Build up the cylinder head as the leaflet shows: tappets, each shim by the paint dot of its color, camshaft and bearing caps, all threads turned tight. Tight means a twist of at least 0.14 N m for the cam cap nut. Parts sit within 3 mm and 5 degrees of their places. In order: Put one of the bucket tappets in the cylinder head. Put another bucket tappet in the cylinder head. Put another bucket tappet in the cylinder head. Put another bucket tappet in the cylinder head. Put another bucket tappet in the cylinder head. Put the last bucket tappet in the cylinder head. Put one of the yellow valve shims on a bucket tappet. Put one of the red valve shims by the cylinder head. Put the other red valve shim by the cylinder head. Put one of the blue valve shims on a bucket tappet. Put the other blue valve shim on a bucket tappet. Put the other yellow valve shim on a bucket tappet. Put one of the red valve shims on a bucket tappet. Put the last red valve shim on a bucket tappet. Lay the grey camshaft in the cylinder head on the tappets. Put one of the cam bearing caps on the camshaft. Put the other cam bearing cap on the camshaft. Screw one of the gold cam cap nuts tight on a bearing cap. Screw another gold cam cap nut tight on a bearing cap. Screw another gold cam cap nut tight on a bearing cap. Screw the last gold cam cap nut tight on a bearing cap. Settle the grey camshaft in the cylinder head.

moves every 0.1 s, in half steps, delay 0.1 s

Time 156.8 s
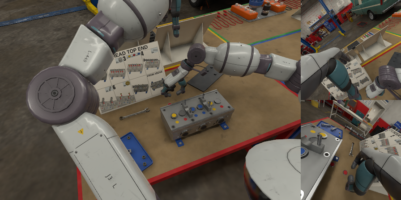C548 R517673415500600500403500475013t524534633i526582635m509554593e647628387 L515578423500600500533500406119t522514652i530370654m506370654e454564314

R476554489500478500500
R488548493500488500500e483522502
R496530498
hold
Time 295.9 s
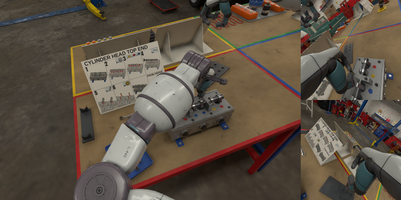C548 R568595451500600500425500567013t524535634i526582635m509555592e691587414 L551645393500600500455500410000t524457633i527430636m509444579e469608280

L500506500
L500504500
L500506500
L500506500
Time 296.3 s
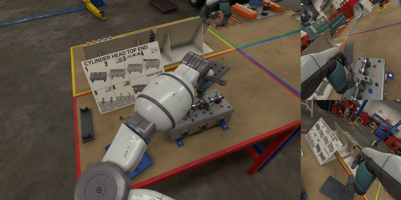C548 R568595451500600500425500567013t524535634i526582635m509555592e691587414 L551646393500600500455500410000t524457633i527430636m509444579e469608280

L500506500
L500506500
L500506500
L500500500i501505497
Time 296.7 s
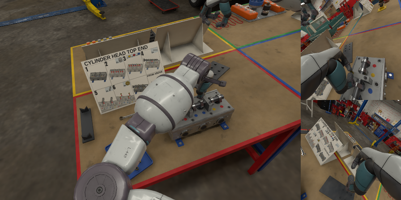C548 R568595451500600500425500567013t524535634i526582635m509555592e691587414 L551648393500600500455500410000t524457633i527430635m509444579e468609280

hold
hold
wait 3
L502500501500532500500
L504500502500566500500t501496499
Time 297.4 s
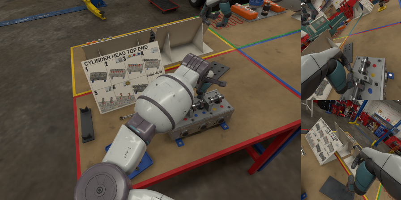C548 R568595451500600500425500567013t524535634i526582635m509555592e691587414 L551648393500600500455500410000t524457633i528430635m509444579e468609280

L504502502500578500500
L505502503500578500500e518542551
L506500501498580499500
L504500500498574499500e529526561
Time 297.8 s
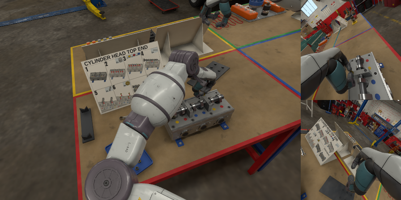C548 R568595451500600500425500567013t524535634i526582635m509555592e691587414 L551647393500600501412500452000t525457634i528430635m509444579e472620291

L503502499498546499500
hold
hold
L500502500499500502500
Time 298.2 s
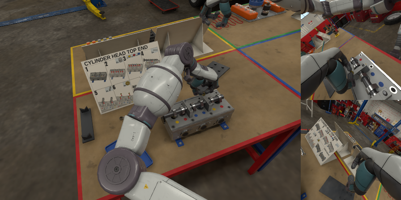C548 R568596451500600500425500567013t524535634i526582635m509555592e691587414 L552647393501600500402501479000t525457634i528430635m509444579e474622296

hold
Lt500496499i500503499
L499504497500502500500t500499500i500501500
L499508497500504500500t500501500i500499500
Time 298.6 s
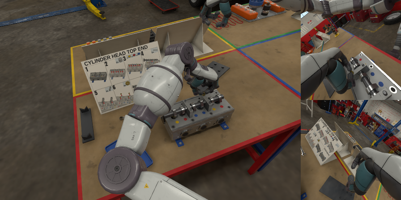C548 R568595451500600500425500567013t524535634i526582635m509555592e691587414 L552647393500600500402500479000t525457634i528430635m509444579e475622296

L499508497499504502500
L496506498499504502500t500502500i500499500
L484506496500498500500i500499500
L473508492500492500500t501504500i500497500
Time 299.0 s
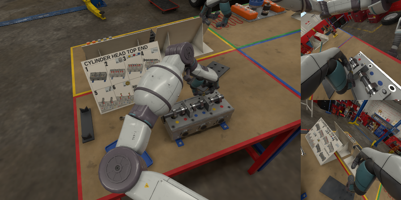C548 R568595451500600500425500567013t524535634i526582635m509555592e691587414 L552648393500600500402500482002t524458634i527429635m509444579e475622297

L482508479i500497500
L497508471t500502500
L518506483e497496494
L538500502i500501499m500500501e507490513
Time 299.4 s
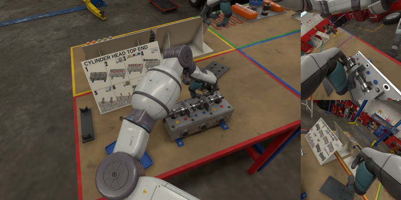C548 R568596451500600500425500567013t524535634i526582635m509555592e691587414 L550649388500600500402500479008t525462634i527423635m509444579e473623292

L532500522m500501506
L512500536i499499500m500500507
L494502540t499499499m500500507
L484504539m500501506
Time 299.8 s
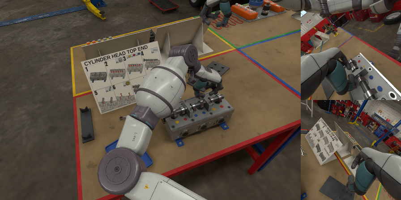C548 R568595451500600500425500567013t524535634i526582635m509555592e691587414 L555648392499600500402499479010t529465635i527424635m509445584e475622297

L472508523t495493498
L463504501t498497499m500501503e491500484
L472498476t500499500m500500502e484496471
L489496462m500500502
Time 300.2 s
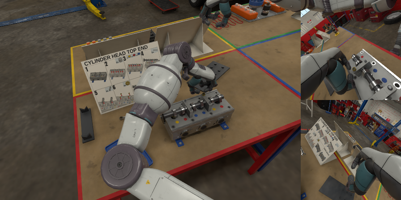C548 R568596452500600500425500567013t524535634i526582635m509555592e691587414 L549650397500600499402500479005t523460633i526423635m509446590e475623298

L506498460m500500502
L515502463i501506498
L525500479t500501500i501507498
L536500501
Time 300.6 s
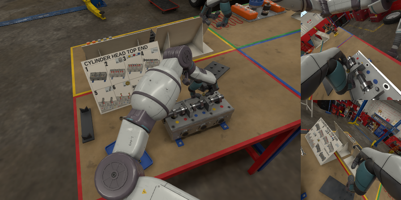C548 R568595451500600500425500567013t524535634i526582635m509555592e691587414 L551649388499600500402499479006t524460633i526422635m509446592e473623292

L529500522i500501500e514494528
L511500538i500499500e516492529
L496500541e515496526
L486504538t496495499e513500523
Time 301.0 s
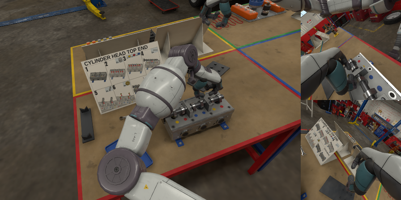C548 R568595451500600500425500566013t524535634i526582635m509555592e691587414 L554648393500600500402500479011t528466635i526423635m509446592e475621298

L474506522
L463502501
L471498478
L489500462t501501500
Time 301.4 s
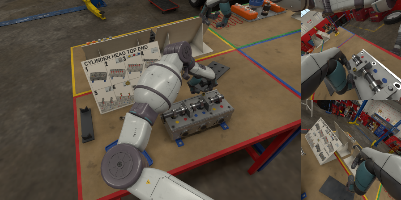C548 R568596452500600500425500567013t524535634i526582635m509555592e691587414 L549649396500600500402500479005t524460633i526423635m509446592e475623296

L504500459
L514502462e489496478
L525500479i501507498e496494491
L538498502e510494519
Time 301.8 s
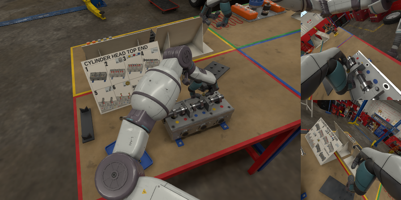C548 R568595451500600500425500567013t524535634i526582635m509555592e691587414 L550649388499600500402499479007t524461633i526422635m509446592e472622292

L529502522i500501500e514500528
L512502536i500499500e517498532
L494502540e513498523
L484504542
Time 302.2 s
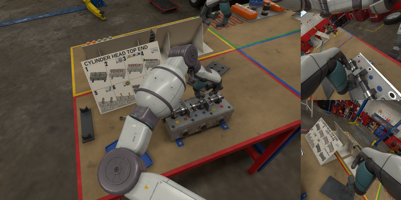C548 R568595450500600500425500566013t524535634i526582635m509555592e691587414 L555648392500600500402499479010t532464634i526423635m509446592e475621297

L470506530t493495498
L463504505t495496499
L471500478t498499500
L489498462t499500500
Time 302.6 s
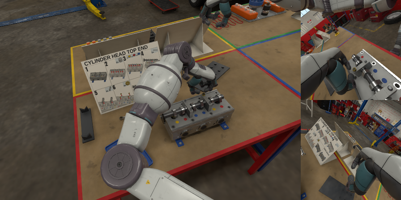C548 R568596452500600500425500567013t524535634i526582635m509555592e691587414 L550649397500600500402500479006t525461633i526423635m509446592e475622298

L504496459
L514500462e489496478
L527502480i501507498e496494491
L538500502e507494513
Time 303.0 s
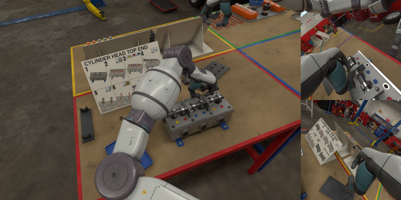C548 R568595451500600500425500567013t524535634i526582635m509555592e691587414 L550649388499600500402499479006t524460633i526422635m509446592e473622292

L529500522i500501500
L512500536i500499500
L494502540
L484504542
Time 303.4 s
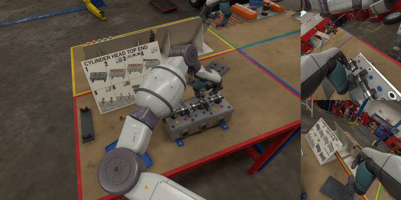C548 R568595451500600500425500566013t524535634i526582635m509555592e691587414 L555648391500600500402499479009t530464634i526424635m509446592e475622296

L470506531t490495499
L462506507
L471500478t499499500e485498474
L490496460t501500500e481494464
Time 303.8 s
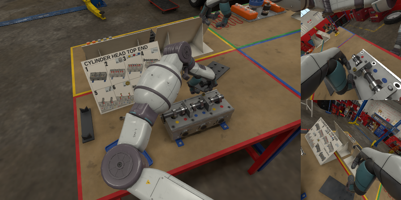C548 R568596452500600500425500567013t524535634i526582635m509555592e691587414 L549650397500600499402500479006t523460633i526423635m509446592e476623298

L505496457t501501500
L514502462i501505499
L527504480i501507499
L538502502
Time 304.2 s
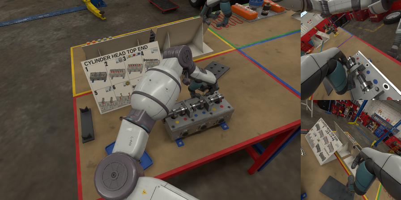C548 R568595451500600500425500567013t524535634i526582635m509555592e691587414 L550649388499600500402499479007t524461633i526422635m509446592e473622292

L529502522i500501500
L511500535i500499500
L494500540e515494526
L484502542t495496499e512494520
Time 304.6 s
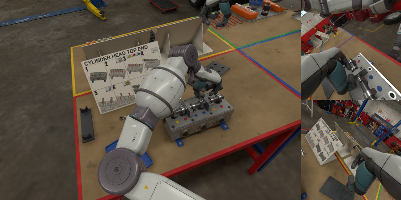C548 R568595450500600500425500566013t524535634i526582635m509555592e691587414 L555649392500600500402500479011t529466635i526423635m509446592e475622298

L473504524t495494498
L463504501t499497499
L471498478t501500500
L489498462
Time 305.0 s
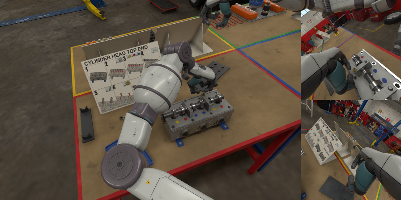C548 R568596452500600500425500567013t524535634i526582635m509555592e691587414 L550649397500600500402500479005t523460633i526423635m509446592e475622298

L504498459
L515502460e489496478
L527504480i501507498e496494491
L538500502
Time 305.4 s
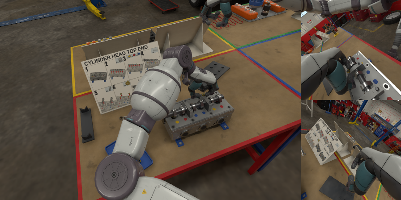C548 R568595451500600500425500567013t524535634i526582635m509555592e691587414 L551649388499600500402499479007t524461633i526422636m509446592e473622292

L529500522i500501500
L511500538i500499500
L494502540
L483504541
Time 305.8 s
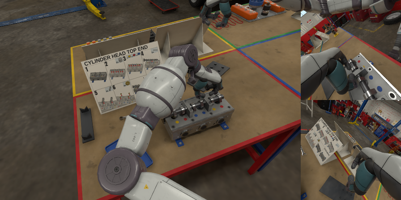C548 R568595450500600500425500566013t524535634i526582635m509555592e691587414 L555648392500600499402500479008t533463634i526423635m509446592e475622298

L465504531t491497498
L461506513t491495497e494498490
L473502483t497499499
L492496464t499500500
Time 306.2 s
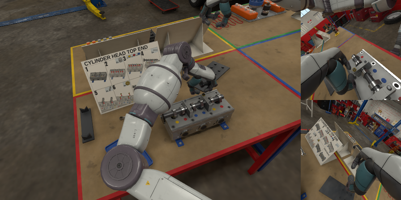C548 R568596452500600500425500567013t524535634i526582635m509555592e691587414 L549650397500600500402500479006t524460633i526423635m509446592e475622296

L512496474
L523500492
L517502502i500504499
Li500501500
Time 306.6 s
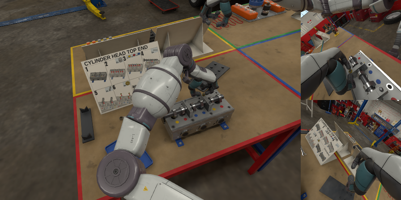C548 R568595451500600500425500567013t524535634i526582635m509555592e691587414 L551649392500600500402500479006t524461633i526422635m509446592e474622296

hold
hold
hold
hold
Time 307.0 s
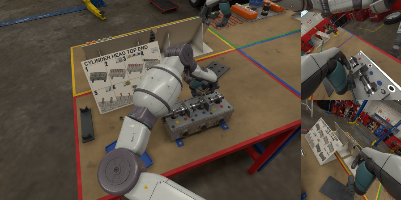C548 R568595451500600500425500567013t524535634i526582635m509555592e691587414 L551649393500600500402500479006t524461633i526423635m509446592e474623296

L488502498
L477504492
L488502480e489498478
L506502472e489496478
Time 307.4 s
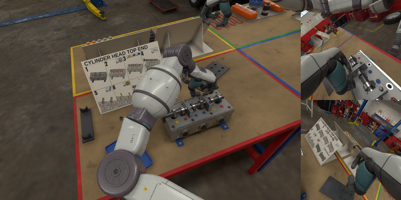C548 R568595451500600500425500567013t524535634i526582635m509555592e691587414 L549649391500600500402500479008t524461633i526419636m509446592e473623293

L526502482i501505498e497498494
L538502502e508500515
L529500522i500501500e514496525
L511500535i500499500
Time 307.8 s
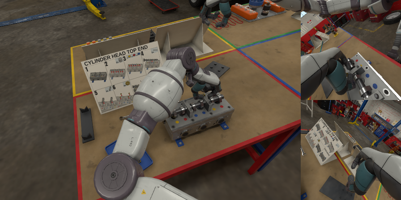C548 R568595451500600500425500566013t524535634i526582635m509555592e691587414 L555649389500600500402500479006t524461633i527424635m509446592e474622295

L494500540t498499500
L483502543
L467504532t489497499
L460506515t488494498
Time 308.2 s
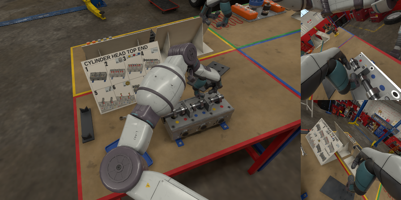C548 R568595449500600501425500566013t524535634i526582635m509555592e691587414 L554649394500600500402500479011t534465635i527423635m509446592e476622298

L472504485t497498499e484500471
L489496462t501500500
L507494454
L524500447i501505498
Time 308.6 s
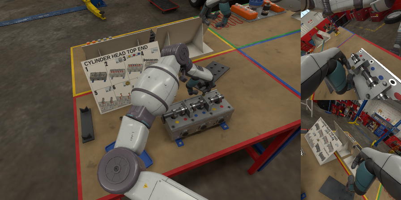C548 R568596452500600500425500567013t524535634i526582635m509555592e691587414 L547649395500600501402500478007t523460633i525418637m509446592e474622295

L544500449i501507497
L506490485502500501500t500502500i501506497 B500500500
L499488481
hold
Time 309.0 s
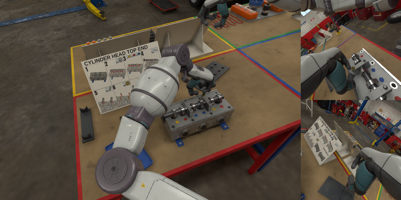C548 R568596452500600500425500567013t524535634i526582635m509555592e691587414 L548649395500600500404500473006t524461633i526423635m509446592e473623294

L506500489500504500500i500501499
hold
L506498489
hold
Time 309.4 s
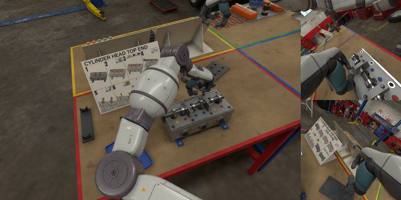C548 R568596452500600500425500567013t524535634i526582635m509555592e691587414 L548648394500600501404500474008t524462633i526422635m509446592e473623294

L504498493i500500499
L505498496
L504498497
L503498499
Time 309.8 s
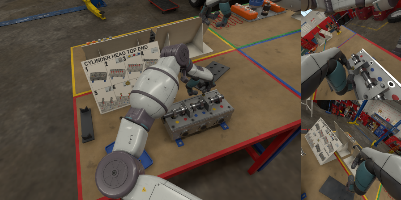C548 R568596452500600500425500567013t524535634i526582635m509555592e691587414 L547648394500600501403500474008t524462633i526422635m509446592e473623294

L500498500
L498496499e500492500
L496492498i500499500e500488500
L496486498
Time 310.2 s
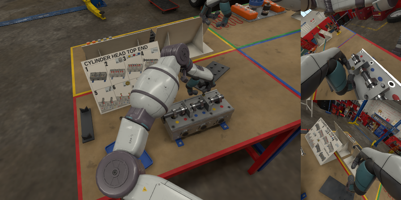C548 R568595451500600500425500567013t524535634i526582635m509555592e691587414 L548648394500600501403500475008t524462633i526422634m509446592e473622294

L498484499i500499501
L500484500
L502486501
L500490500
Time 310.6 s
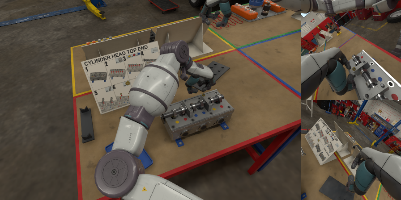C548 R568595451500600500425500567013t524535634i526582635m509555592e691587414 L547645394500600502403500475009t524462633i526421635m509446592e473621294

hold
hold
L502500501500486500500
L503502499500470500500
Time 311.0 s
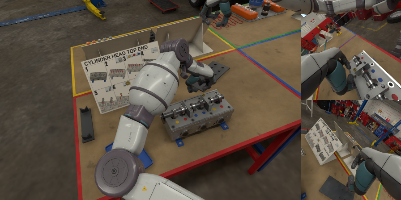C548 R568595451500600500425500567013t524535634i526582635m509555592e691587414 L547643394500600502403500475009t524462633i526421635m509446592e473620295

L504502497500464500500e487484470
L505500496501464498500
L502500496501464498500
L502504496500464500500
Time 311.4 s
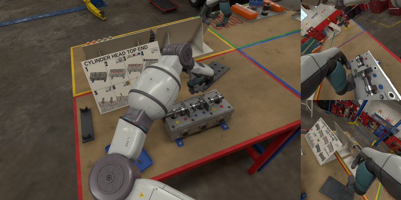C548 R568595451500600500425500567013t524535634i526582635m509555592e691587414 L548643394499600501412500452009t524462633i526421635m509446592e471617289

L503502499500466500500e491476475
L505502498501466498500
L504500497501464498500
L502500496500464500500
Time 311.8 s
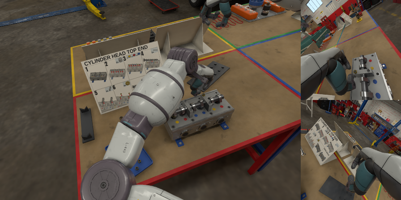C548 R568596451500600500425500567013t524535634i526582635m509555592e691587414 L549644394500600500431500428009t524462633i526421635m509446592e469612283

L504502497500466500500
L504502497502466501500
L504502497502464501500e499472486
L504502497500464500500
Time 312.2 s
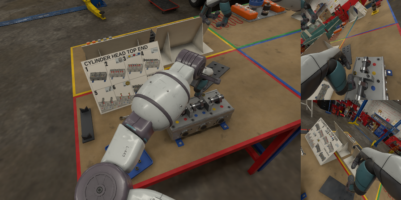C548 R568595451500600500425500567013t524535634i526582635m509555592e691587414 L549644393500600500453500412009t524462633i526421635m509446592e468607280

L504500497500466500500
L504500497500466500500
L502502496500464500500e506472501
L504502497500464500500
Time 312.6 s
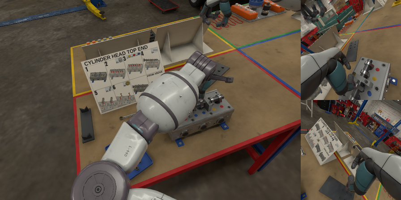C548 R568595451500600500425500567013t524535634i526582635m509555592e691587414 L550645392500600500478500402009t524462633i526421635m509446592e469602280

L504502497500464500500
L504502497499468502500
L503500499501480503500
L502502501
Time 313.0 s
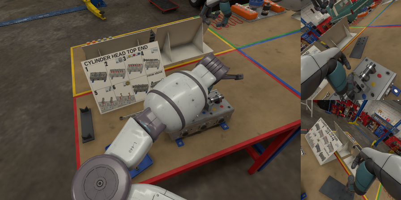C548 R568595451500600500425500567013t524535634i526582635m509555592e691587414 L551645392500600500503500400009t524462633i526421635m509446592e471599282

L500508500500500500500
L498514499
L498514499
L500512500
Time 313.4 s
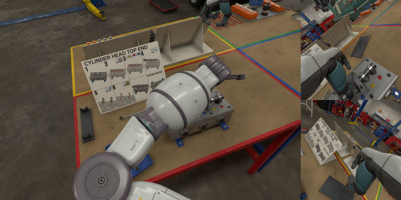C548 R568595451500600500425500567013t524535634i526582635m509555592e691587414 L550647392500600500504500400009t524462633i526421635m509446592e471600282

L502508501
L500506500
L500504500
hold
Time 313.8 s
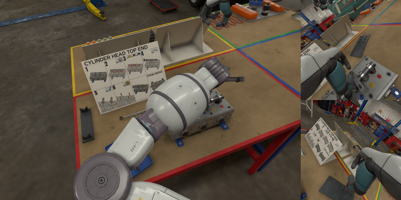C548 R568595451500600500425500567013t524535634i526582635m509555592e691587414 L551649392500600500504500400009t524462633i526421635m509446592e470601282

hold
hold
L501500498500502500500t500497500i500503500
Lt500495500i500505500
L500500500500504500500
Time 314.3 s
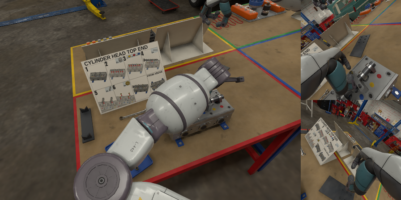C548 R568595451500600500425500567013t524535634i526582635m509555592e691587414 L551649392500600500503500400007t524461633i526422635m509446592e470601282

L500500500500504500500t500497500i501505500
L500502500500504500500t500498500i501505500
L500502500500504500500t500503500i501505500
L500500500500504500500t500502500i500501500
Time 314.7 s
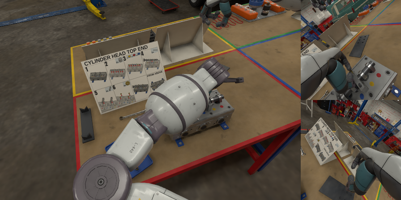C548 R568595451500600500425500567013t524535634i526582635m509555592e691587414 L551649392500600500500500400000t524458633i527428636m509446592e470602282

L500502500498504499500t500498499i500503498m500500499e501494498
L500502500500504500500t500495499i500503498m500500498
L500500500500504500500m500500497
L500500500500504500500
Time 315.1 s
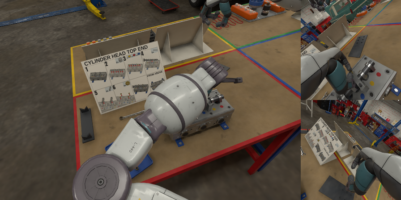C548 R568596451500600500425500567013t524535634i526582635m509555592e691587414 L551649392500600500498500400000t524458633i527429635m509446591e470601281

L500500500500504500500
L500500500500506500500m500500499
hold
L500502500500504500500
